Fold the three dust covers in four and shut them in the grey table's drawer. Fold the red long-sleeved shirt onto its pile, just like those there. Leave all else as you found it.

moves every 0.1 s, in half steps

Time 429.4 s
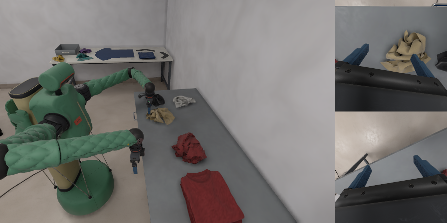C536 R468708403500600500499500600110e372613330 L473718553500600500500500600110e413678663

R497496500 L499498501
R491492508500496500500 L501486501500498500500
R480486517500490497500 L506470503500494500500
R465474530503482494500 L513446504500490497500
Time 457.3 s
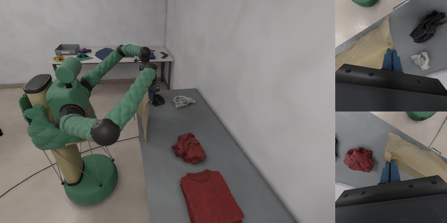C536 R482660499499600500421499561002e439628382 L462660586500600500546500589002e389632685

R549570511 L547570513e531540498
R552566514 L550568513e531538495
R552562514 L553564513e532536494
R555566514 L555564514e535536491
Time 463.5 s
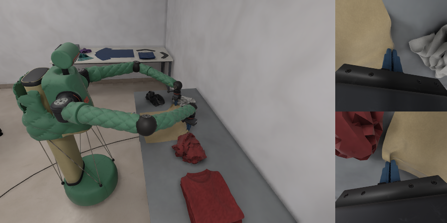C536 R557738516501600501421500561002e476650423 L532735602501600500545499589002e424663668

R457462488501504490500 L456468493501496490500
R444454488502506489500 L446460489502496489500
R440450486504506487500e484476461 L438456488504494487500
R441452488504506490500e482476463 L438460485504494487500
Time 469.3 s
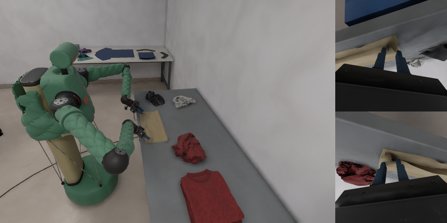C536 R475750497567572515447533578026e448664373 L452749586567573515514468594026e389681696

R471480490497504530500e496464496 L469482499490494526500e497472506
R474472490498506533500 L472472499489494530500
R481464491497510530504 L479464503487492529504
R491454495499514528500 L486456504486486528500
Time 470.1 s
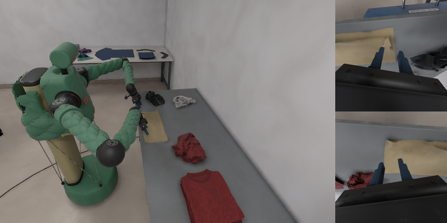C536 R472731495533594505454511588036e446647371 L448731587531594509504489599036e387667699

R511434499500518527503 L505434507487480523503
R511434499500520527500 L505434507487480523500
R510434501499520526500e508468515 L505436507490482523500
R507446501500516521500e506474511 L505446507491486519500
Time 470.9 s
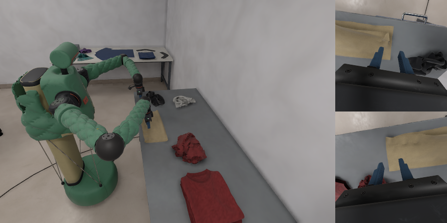C536 R475715495510599502468501595039e445638372 L449715589510599502487499599039e386659699

hold
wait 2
R497500500
L499500501
hold
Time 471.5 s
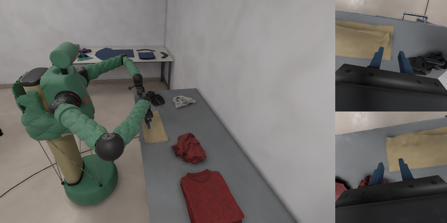C536 R475715495510599502468501595039e445639372 L449715589510599502487499599039e386659699

hold
hold
R497512503499502501500 L505512491499500501500
R496532504500504503497 L513532482499498504500
R497556506499504504500 L524556473499496504500
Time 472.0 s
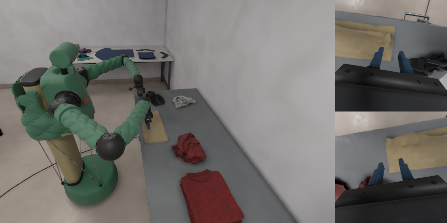C536 R475718495509600501469501595039e446640373 L451718587509600502487499599039e389660698

R499570507500506506500 L532572467499494504496e553534464
R498578509499506507500 L533578463497492506500
R495578509499508507497 L533578460497492506500
R492580509499508507500 L532580461497494506500
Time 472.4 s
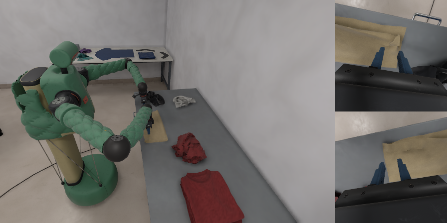C536 R475734497504600500474501596033e451646377 L458734580504600501482500598035e399668691

R495574509499506504500e526534531 L533574463497494506497
R496562507499504504500e521526527 L527562470499494504500e540540464
R497546506500504503500e520522523 L519548479499496504500e532524473
R497534503 L509534490e517516483
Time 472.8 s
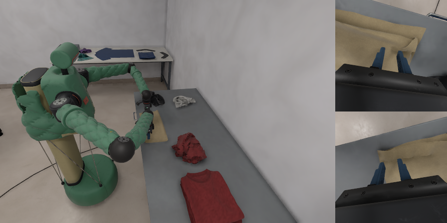C536 R475748498500600500477500597033e454652381 L464748574500600501478499598032e407675685

R496532502 L500534494
R496526502 L497526500
R497518503 L499518501
R499510501 L499510501
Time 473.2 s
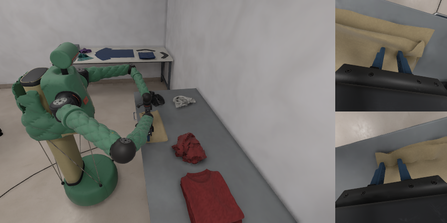C536 R474754498500600500478500598033e455655382 L464754573500600500478500598032e408678683

R499500501500500500497
hold
hold
hold
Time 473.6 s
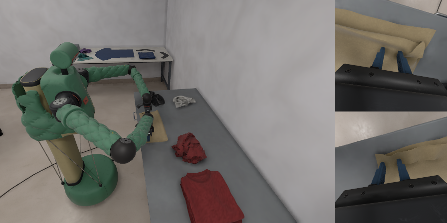C536 R474754498500600500478500598030e455655382 L464754573500600500478500598032e408679683

hold
hold
R499498501500500500494 L499498501500500500492
hold
hold
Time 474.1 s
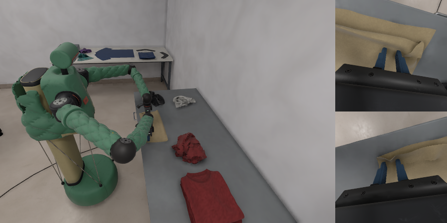C536 R475754498500600500478500598024e455655382 L465754573500600500478500598024e408679683

hold
R497498500500500500491 L497498500499500499492
hold
hold
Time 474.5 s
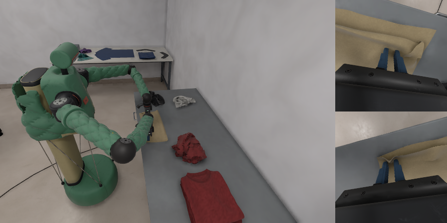C536 R474754498500600500478500598015e455655382 L464754573500600500478500598016e407679684

hold
R499498501500500500494 L499498501501500499493
hold
R497498500499500499497
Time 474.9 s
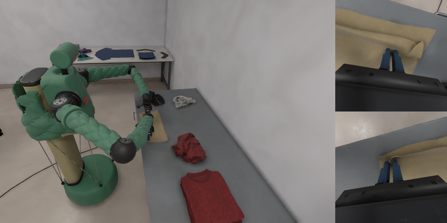C536 R475754498500600500478500598004e455655382 L464754573501600500478500598008e407679684

hold
L497498500500500500495
hold
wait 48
R497496500 L497494500
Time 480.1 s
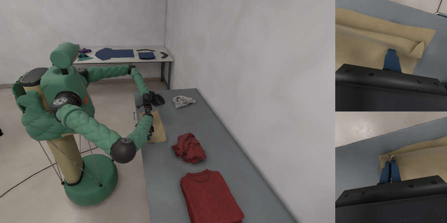C536 R474754498500600499478501598004e456655382 L464754573500600500478500598000e408679684

R496490502 L494488500
R494482500500500500495 L492480500
R490472499 L490472499
R489470498 L490472499
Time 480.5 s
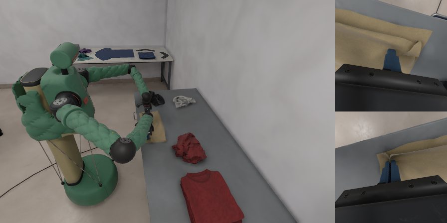C536 R474751498500600499478501598002e455654381 L463751573501600500478500598000e407677684

R490476499 L490476499
R494484500 L494484500
R497492500
hold
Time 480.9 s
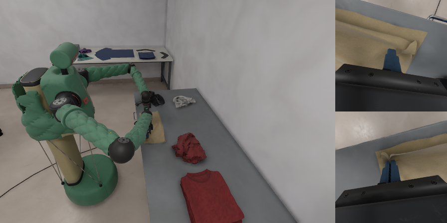C536 R473748498500600499478501598002e454653380 L462748573500600500478500598000e407676684

hold
L497496500
hold
hold
L497496500
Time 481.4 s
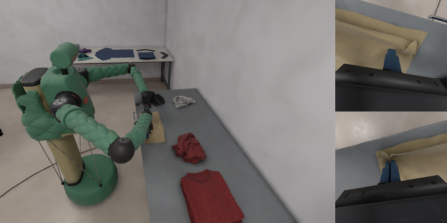C536 R473748498500600499478501598002e454653380 L462748573500600500478500598000e407676684

hold
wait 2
L500500506500500500534
L503500511
L502504510
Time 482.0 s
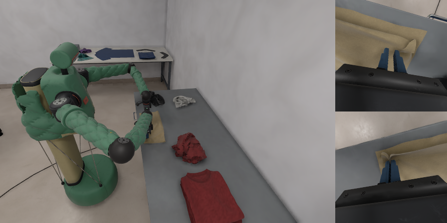C536 R473748498500600499478501598002e454653380 L463748574500600500478500598025e407676685

L500506506
L497514503
L497518500
L497524500
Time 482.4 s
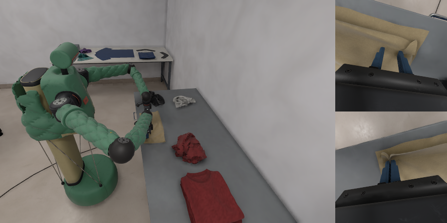C536 R473748498500600499478501598002e454653380 L463752574500600500478500598034e406677685

L497524500
hold
L497504500
hold
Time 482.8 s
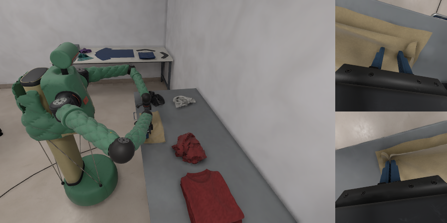C536 R473748498500600499478501598002e454653380 L463754574500600500478500598034e406679685

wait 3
L499500501500500500490
L499500501500500500490
L497498500500500500490
hold
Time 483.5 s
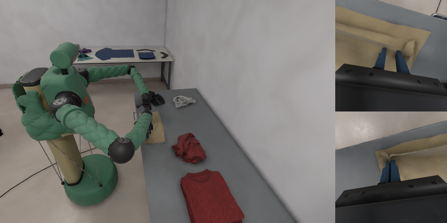C536 R473748498500600499478501598002e454653380 L463754574500600500478500598024e406679684

hold
L499500501500500500493
hold
hold
hold
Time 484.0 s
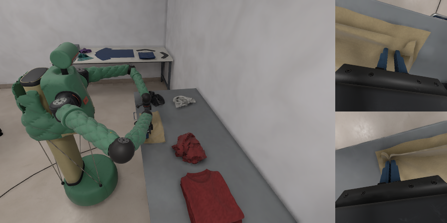C536 R473748498500600499478501598002e454653380 L463754574500600500478500598017e406679684

L499500501499500499491
hold
hold
hold
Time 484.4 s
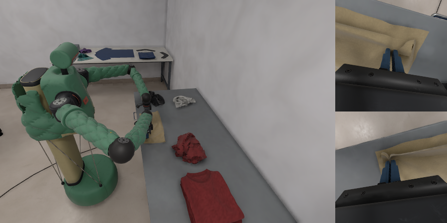C536 R473748498500600499478501598002e454653380 L463754574500600500478500598007e406679685

L497500500500500500495
hold
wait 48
L497496500
L497490500
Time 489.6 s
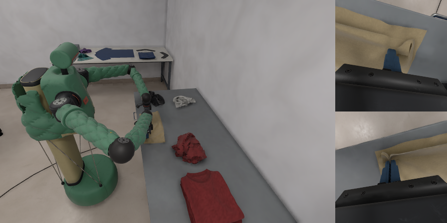C536 R473748498500600499478501598002e454653380 L463754574500600500478500598000e406679685

L494482500
L490472499
L489470498
L490472499
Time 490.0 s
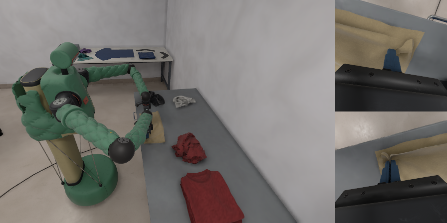C536 R473748498500600499478501598002e454653380 L462750574500600500478500598000e406677685

L494482500
L497490500
L497496500
hold
hold
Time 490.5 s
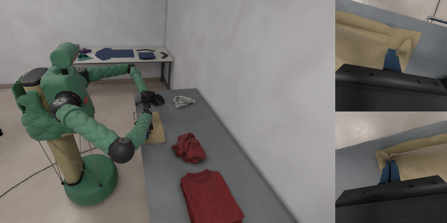C536 R473748498500600499478501598002e454653380 L461748574500600500478500598000e406676685

hold
hold
L499498501
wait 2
L493496505500484500508
L491494508500470500511e495498506
L488492511500462500500
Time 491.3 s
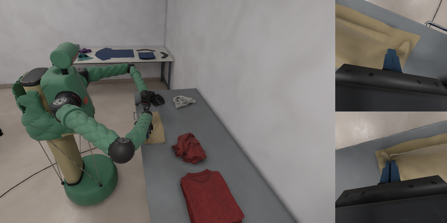C536 R473748498500600499478501598002e454653380 L460748575500600500465500594009e405676686

L488492511500462500517
L486492509500464500500
L488492508500464500505
L488492508500462500500
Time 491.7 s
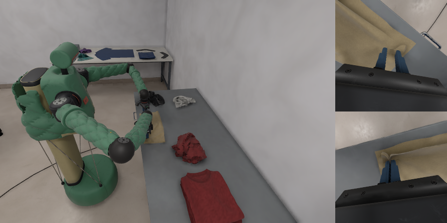C536 R473748498500600499478501598002e454653380 L458746576500600500442500581022e402676688

L489492509500462500506
L488492511500464500500
L488492511500464500505
L486492509500464500500
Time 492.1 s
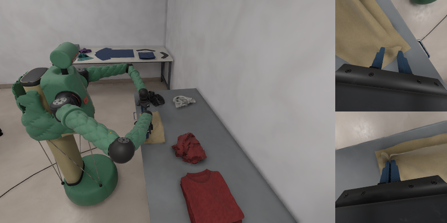C536 R473748498500600499478501598002e454653380 L456745578500600500423500563033e400677690

L488492508500462500505
L489492506499464499500
L491494508499464499500
L491498508500464500500e496504502
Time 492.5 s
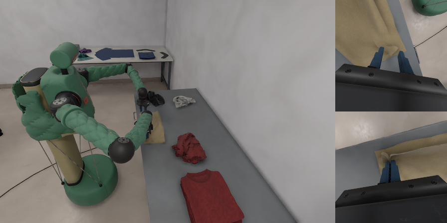C536 R473748498500600499478501598002e454653380 L454744580500600499409500541038e397678691

L489502506500464500500e499504499
L489504503500464500500
L489506503500464500500
L490506502500462500500
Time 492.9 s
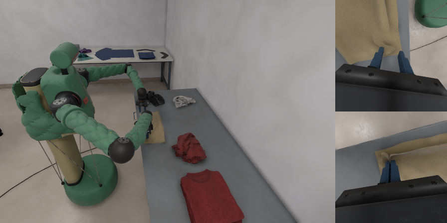C536 R473748498500600499478501598002e454653380 L452746580500600500401500516038e396679692

L492506503500462500500
L492506503500462500500
L492506503500466500500
L493516502500478500500
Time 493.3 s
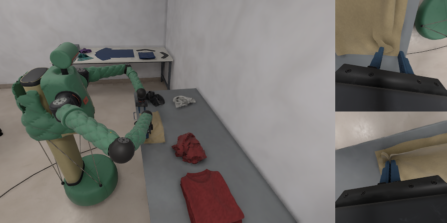C536 R473748498500600499478501598002e454653380 L451747581500600500400500491038e394681693

L496526502
L499532501
L499530501
L497518500
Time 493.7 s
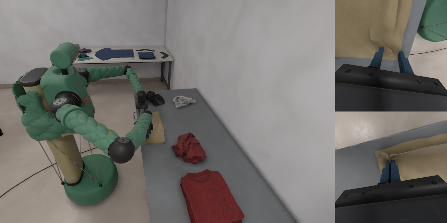C536 R473748498500600499478501598002e454653380 L451754581500600500401500489038e394685693

hold
hold
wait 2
L499500501
L499502504501500499487
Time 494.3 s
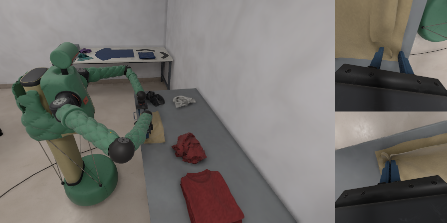C536 R473748498500600499478501598002e454653380 L451754581500600500401500490038e394685693

hold
L496500502500500500500
L497500500
hold
L499500501500500500488
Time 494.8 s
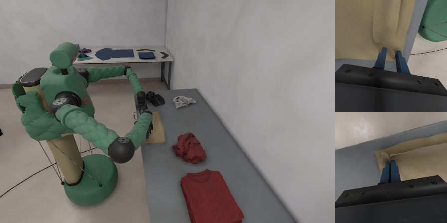C536 R473748498500600499478501598002e454653380 L451754582500600500401500490025e393685693

hold
L497500500
hold
L497500500500500500493
L497500500500500500493
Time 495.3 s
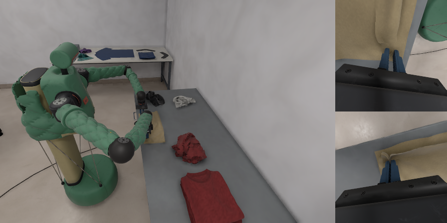C536 R473748498500600499478501598002e454653380 L451754582500600500401500490011e393685693

L497498500500500500494e505496497
L499494501500500500495
L501486501500500500495
L504478501
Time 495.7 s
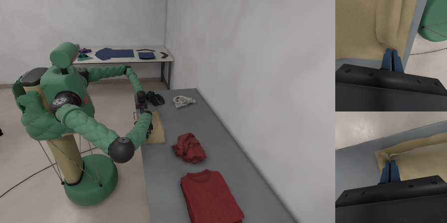C536 R473748498500600499478501598002e454653380 L451753582500600500401500490003e393684693

L507470501
L506472503
L503478503
hold
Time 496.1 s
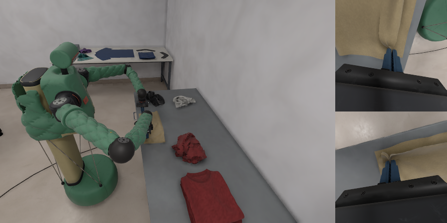C536 R473748498500600499478501598002e454653380 L453748582500600500401500490002e394682693

hold
hold
hold
R503480503 L506480503
R512458505 L513458506
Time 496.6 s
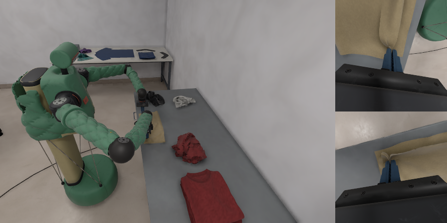C536 R473747498500600499478501598002e454652380 L453747582500600500401500490002e394681693

R523432507e503468508 L523434510500498500500
R527418508e502462504 L528420514
R532406510e502462507 L534410517500498500500
R530406508e502462510 L534408517500498500500
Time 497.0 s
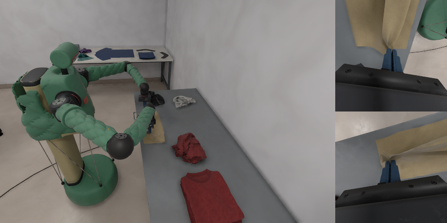C536 R478732499500600500478500598002e453645380 L459732585500600500401500489002e395674693

R532406510e503464511 L532410515500498500500
R529408510e505468515 L532410515500498500500
R530406511e505464515 L534410517
R532408510e505466515 L532412515500498500500
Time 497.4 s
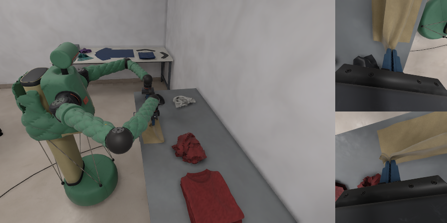C536 R485713501500600500478500598002e453637381 L466714588500600500401500487002e397665693

R532408510e507466519 L535412515501496499500
R533410511e508468521 L536412514
R538412512e510468525 L539416513500498500500
R543414512e513470530 L543414515
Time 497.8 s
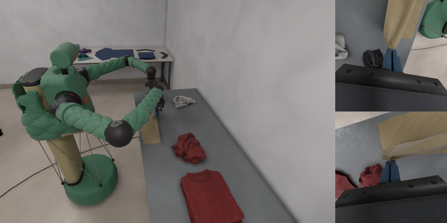C536 R493695503500600500478500597002e453629384 L474697591500600500401500485002e399657691

R546418512e513472530 L545420516
R550418513e516472536 L550420516
R553420513e518476537 L555424514
R555422514e519476541 L556424512
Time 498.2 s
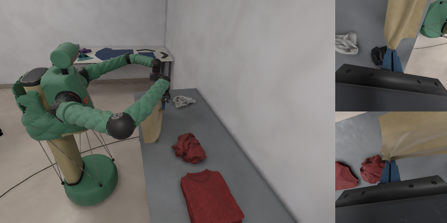C536 R503679506500600499478500598002e454623389 L485681594500600500401500485002e404650688

R556424515e521476546 L556426512e534460468
R557424514e521476548 L556426515e526436467
R559422515e521476551 L558422517e526432465
R557426514e523478553 L555424514e529450462
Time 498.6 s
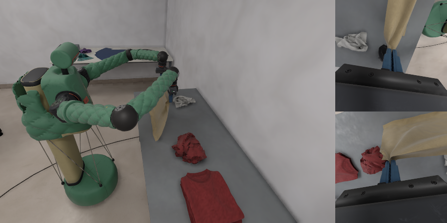C536 R516664509500600500478500598002e457617397 L497666597500600500401500485002e408638682

R559422515e522478557 L557424514e529438459
R559424515e522478560 L559424512501500499495e529438456
R560426514e523480564 L559424515e534452453
R562430515e525482568 L560432514e535456448
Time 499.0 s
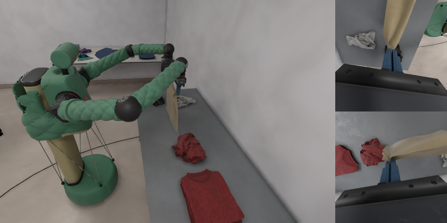C536 R528649512500600500478500598002e460611406 L509651599500600500401500485002e412626675

R566442516e527488572 L563444516e532450446
R569454519e528492576 L568454517e538464443
R575468518e532500582 L575470518e549486439
R582480519e533506589 L582484519
